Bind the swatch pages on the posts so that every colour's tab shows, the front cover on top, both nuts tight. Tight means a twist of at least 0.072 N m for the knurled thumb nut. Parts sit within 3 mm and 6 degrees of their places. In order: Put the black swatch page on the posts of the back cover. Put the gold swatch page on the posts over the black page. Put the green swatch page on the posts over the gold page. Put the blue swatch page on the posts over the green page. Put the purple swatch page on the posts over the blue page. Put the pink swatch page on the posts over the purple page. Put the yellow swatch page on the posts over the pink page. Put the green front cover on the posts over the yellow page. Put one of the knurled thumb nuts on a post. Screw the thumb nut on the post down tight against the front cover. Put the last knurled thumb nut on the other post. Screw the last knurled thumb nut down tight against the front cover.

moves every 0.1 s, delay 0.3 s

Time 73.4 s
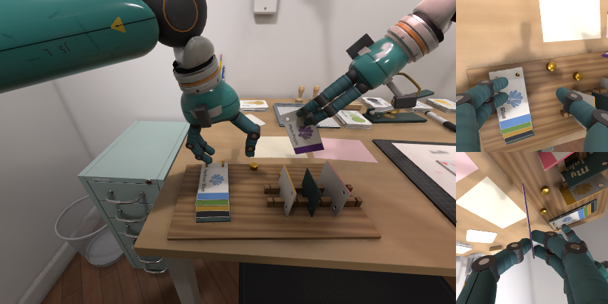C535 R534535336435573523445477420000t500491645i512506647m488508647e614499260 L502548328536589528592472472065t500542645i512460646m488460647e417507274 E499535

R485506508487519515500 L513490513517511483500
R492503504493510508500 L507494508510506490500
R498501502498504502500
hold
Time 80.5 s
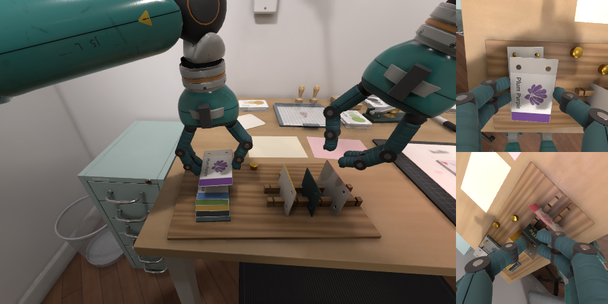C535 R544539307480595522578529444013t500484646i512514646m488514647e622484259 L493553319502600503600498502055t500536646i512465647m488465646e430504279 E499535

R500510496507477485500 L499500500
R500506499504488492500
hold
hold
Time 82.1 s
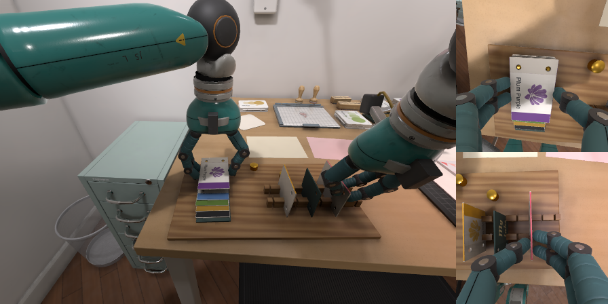C535 R547554304499594534600500503000t500491646i512508647m488508647e618489262 L493559323496600499600504504055t500536646i512465647m488465646e434504279 E499535

R500498500 L500500500
R500489500499502501500i500498499m500498499
R501479501498505504500 L501501499
R503477506494517513500t500504498i500497498 L501502499
R506481511490529521500i500496498m500496498e515486488 L500504500
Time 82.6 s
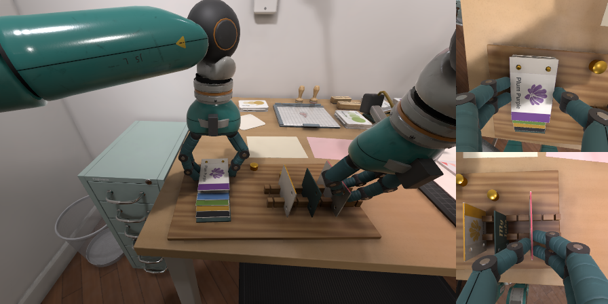C535 R547553304499594534600500503000t500492646i512508647m488507646e618489262 L493559323496600499600504504055t500536646i512465647m488465646e434505279 E499535

R507484517488535525500 L500505500
R507485523487538526500 L500505500i500503500m500503500
R505487527486539525500 L500503500t500499500i500501500m500501500
R501489528486539524500 Lt500501500i500499500m500499500
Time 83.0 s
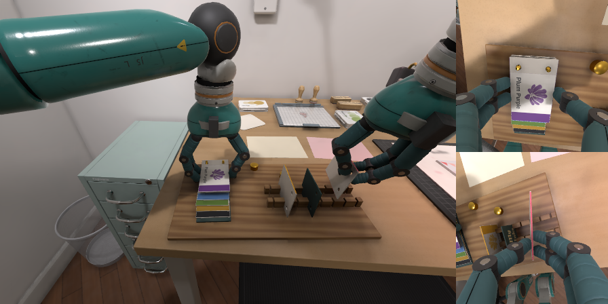C535 R548544307486596526594521472000t500492646i512508646m488507646e622484259 L493561323496600499600504504055t500536646i512465647m488465646e435505279 E499535

R496491529485538523500 Lt500502500i500498500m500498500
R492494529484538523500 L500497500t500504500i500496500m500496500
R486497528483538522500 L500487500501501498500t500504500i500496500m500496500
R482500527482538522500 L501477502504504495500m500497500
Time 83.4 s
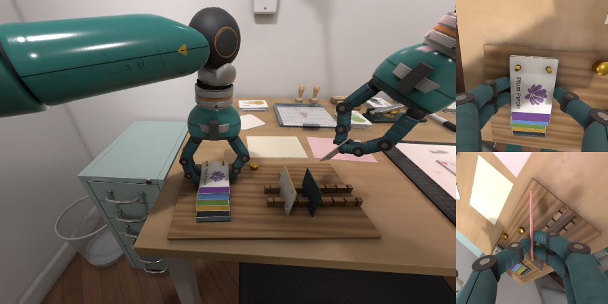C535 R548538320462590520541536417000t500492645i512508646m488507646e624485256 L493562323496600499600504504057t500537646i512463647m488463646e435505279 E499535

R477502525480537523500 L507475506510510486500
R474504522479536523500 L514479511516516476500
R472505520478535522500 L519485514520519473500
R471507517476535523500 L522488516524520472500
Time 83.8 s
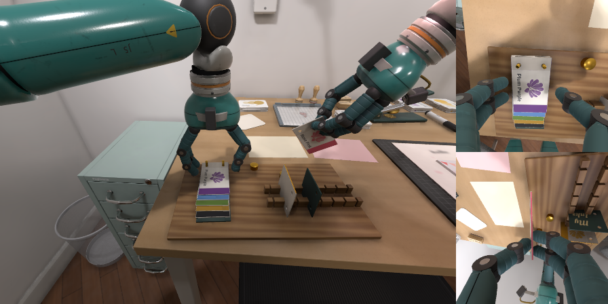C535 R542537331446581522486518403000t500492645i512508646m488507646e621491258 L494555323503600504600497499064t500541646i512460647m488460646e432504279 E499535

R474508514475533524500 L523490516526519473500e478525474
R479507511475531523500 L522491516527517475500
R486506506479524519500 L518492514524513480500
R493504503485518514500 L514494511519509485500
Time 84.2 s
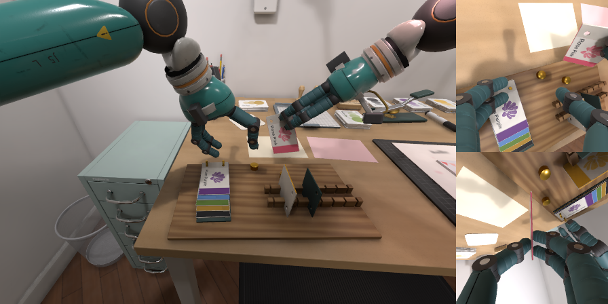C535 R529540339433569528441473424000t500492645i512508646m488507646e613500261 L503548330545585527587466465064t500541646i512460647m488460646e418509272 E499535

R498502502492510507500 L508497506510504491500
R499500501498503502500
L500500500501500499500
hold
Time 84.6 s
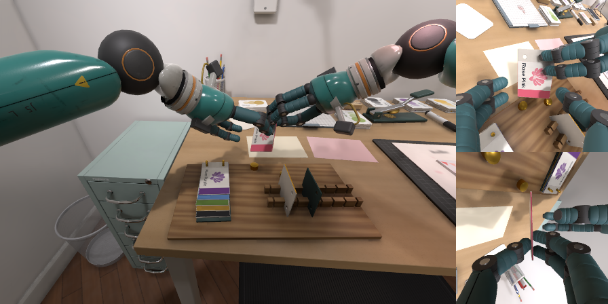C535 R524541342426559533432439459000t500492645i512508646m488507646e608508259 L511544336570559540568460438064t500541646i512460647m488460646e414518263 E499535

hold
L506504504497501503500
L511508507495502505500
L512509507
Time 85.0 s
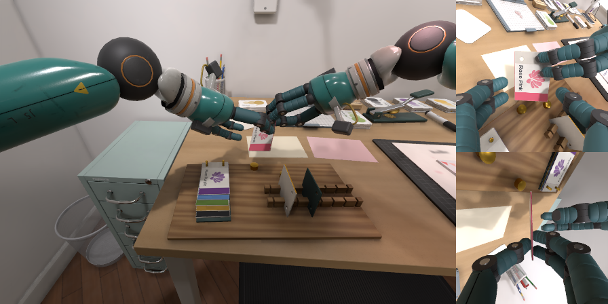C535 R524541342426559533432439459000t500492645i512508646m488507646e608508259 L511544336571557541568460438064t500541646i512460647m488460646e413518263 E499535

L509509505499501501500
L506505503
L504502502t500496500i500504500m500504500
L502502501t500495500i500505500m500505500
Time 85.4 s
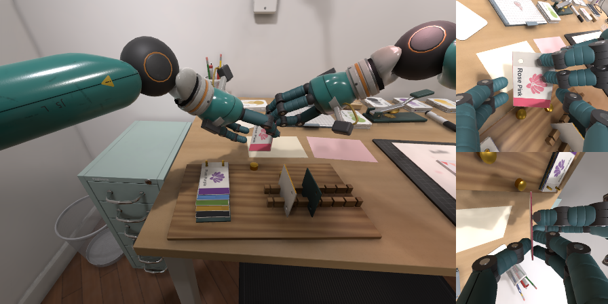C535 R524542342426559533432439459000t500492645i512508646m488507646e608508259 L515548338569562536568460438064t500541646i512460647m488460646e419516267 E499535

Lt500495500i500505500
Lt500495500i500505500m500505500
L500500500t500500499i500505500m500505500
Lt500499500i500501500m500501500
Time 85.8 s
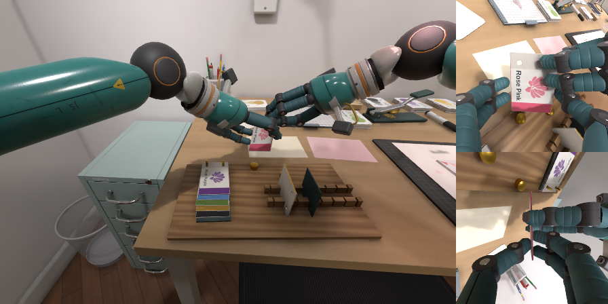C535 R524541342426559533432439459000t500492645i512508646m488507646e608508259 L517549339569562536568460438058t500538646i512463647m488463646e420516268 E499535

Lt500495499i500502499m500502500
Rt500503499i500497499m500498499 Lt500493499i500502499
Rt500501500i500499500m500499500
Rt500499500i500501500m500501500 Li500503500m500503500
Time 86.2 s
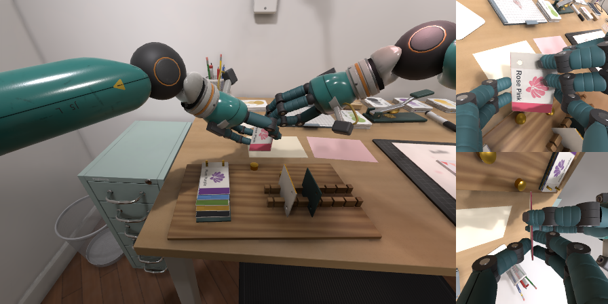C535 R524541342426559533432439459000t500492645i512508646m488507646e608508259 L517549339569562536568460438056t500538645i512465647m488465647e421516268 E499535

Rt500498500i500502500m500502500 Lt500496500i500504500
Rt500497500i500504500m500503500
Rt500495500i500505500m500505500
Ri500504500
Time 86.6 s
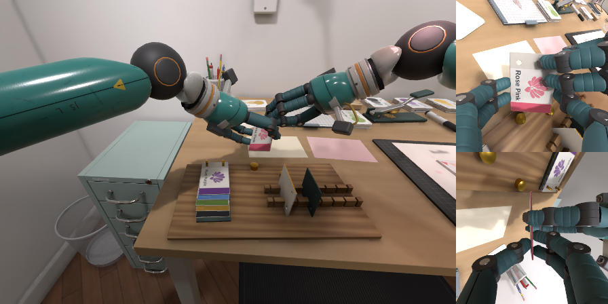C535 R524541342426559533432439459001t500490646i512509647m488508646e608508259 L517549339569562536568460438055t500536645i512464647m488464647e421516268 E499535

Rm500504500
hold
hold
R502498499
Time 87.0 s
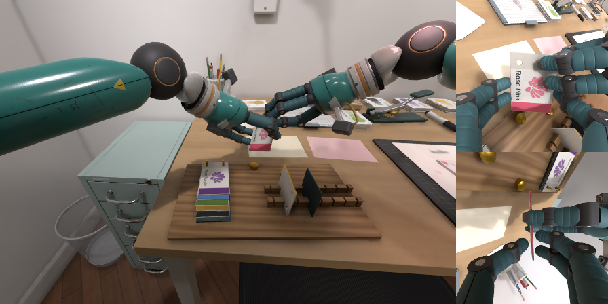C535 R524541342426559533432439459010t500486646i512513646m488512646e608508259 L517549339569562536568460438055t500537646i512465647m488465647e421516268 E499535

R510492495
R518486491501498499500t500499500i500501500m500501500 L499500499499499501500
R518485488509489490500 L494501493493496505500
R513487487518478480500 L487502487486493510500
R507491483523472475500 L482501483483491514500
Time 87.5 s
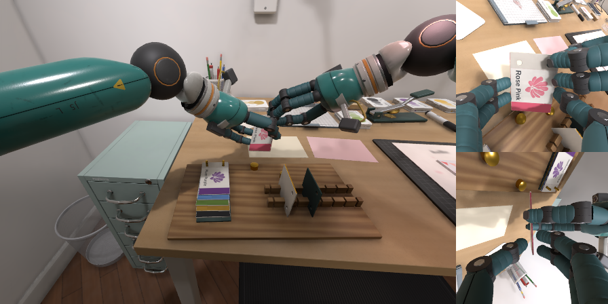C535 R527539340426559533432439459011t500485646i512514647m488514646e610507258 L517549339569562536568460438055t500537646i512465647m488465647e421516268 E499535

R503495479525469474500 L480500481482489516500
R500497477525467475500 L479500479482488517500
R497499476524466475500 L479499479482487517500
R495501474523465474500 L479499479483486518500
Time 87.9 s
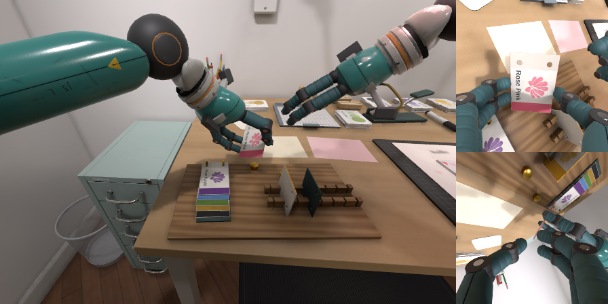C535 R532535333436571529439475425013t500485646i512515647m488515646e616499258 L510549333554579529580461455055t500537646i512465647m488465647e420513270 E499535

R494502474521464475500 L479500479485486518500
R494502475519464475500 L481502481486487518500
R493503475518463475500 L484505484487488517500
R493504475516462475500e492486516 L488510489489489515500
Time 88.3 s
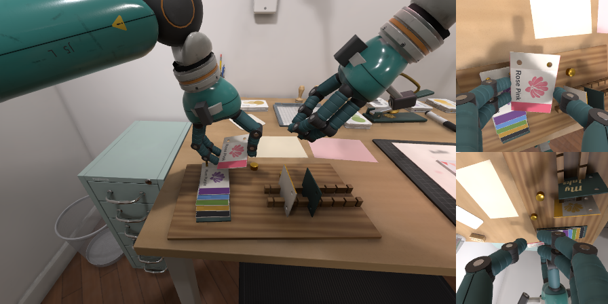C535 R531535323452583528485523404013t500485646i512515647m488515646e618492260 L500550324527595516595476482055t500537646i512465647m488465647e421507275 E499535

R493506475514461475500e488487518 L492513494492491512500
R493508477512460474500e484490519 L496509498496495507500
R492508479511460474500e480492520 L499502500499498503500
R493511482509461474500
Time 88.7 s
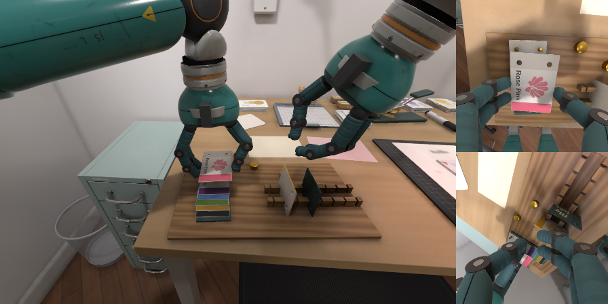C535 R529537312469591528549540423013t500485646i512515647m488515646e616486265 L493553317503600501600497502055t500537646i512465647m488465647e427504278 E499535

R494513485507462474500
R496513491506468478500
R498512497505477483500
R499507499502488491500
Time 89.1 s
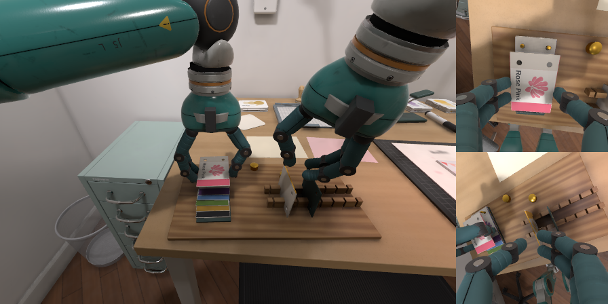C535 R526541303489595531594520472013t500485646i512515647m488515646e608483274 L493555317498600499600502505055t500537646i512465647m488465647e430504279 E499535

R500502500500496497500
hold
hold
R500507500 L500504506499500500500
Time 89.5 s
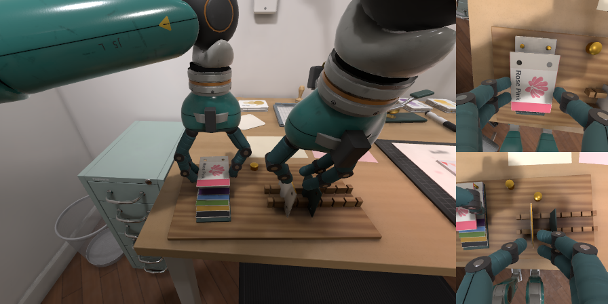C535 R525545302500594534600500501013t500485646i512515647m488515646e600482279 L493554317498600499600502505055t500537646i512465647m488465647e430504279 E499535

R500513501500501500500 L500506512498500500500
R500515502 L500507512498500500500
R500513503t500505500i500496500m500496500 L500506508
R500513503t500506500i500495500 L500504504
R500512503t500506500i500495500m500495500 L500502501
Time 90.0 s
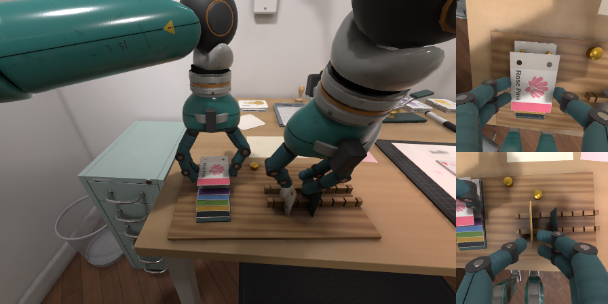C535 R526549302500594534600500501013t500485646i512515647m488515646e600485279 L493556320498600497600502505055t500537646i512465647m488465647e432503280 E499535

R500508501t500506500i500495500m500495500 L500504500
Rt500505500i500495500m500495500 L500505500
Rt500501499i500495500m500495500 L500504500
Rt500503499i500499500m500499500
